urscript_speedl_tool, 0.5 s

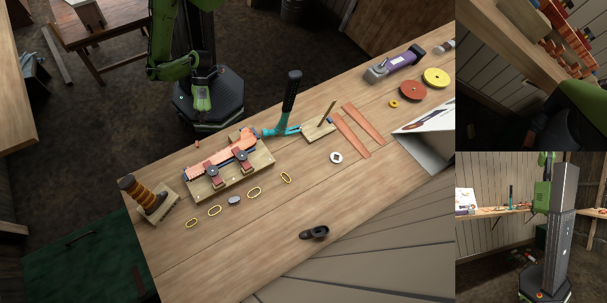R -112 839 553, -23 96 -15, 23 -10 -97, 7, tips 15 32 124, 15 63 125, 6 45 63, -10 42 56. Base. Camera 1623, -1 90 43, 100 1 0

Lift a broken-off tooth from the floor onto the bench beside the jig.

speedl(in_tool([-0.022, 0.169, -0.164, -0.03, -0.06, -0.08]), a=5)
rq_move(255)
set_thumb([0.000, 0.000, 0.000])
set_index([0.000, 0.000, 0.000])
set_middle([0.000, 0.000, 0.000])
set_ring([0.000, 0.000, 0.000])
set_base([0.000, 0.000, 0.000])
